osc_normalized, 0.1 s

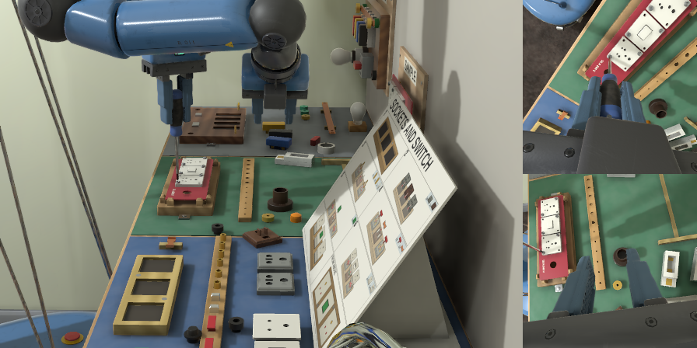R 510 -175 180, 0 67 -75, 100 0 -1, 37. L 348 -86 152, 0 0 -100, 88 47 0, 22. Base. Camera 487 -1382 510, 0 94 -34, 100 0 1

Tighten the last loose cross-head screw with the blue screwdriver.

[0.000, 0.000, 0.000, 0.000, 0.000, 0.000, 0.21, 0.000, 0.000, -0.007, 0.000, 0.000, 0.000, 1.00, 0.000, 0.000, 0.000]
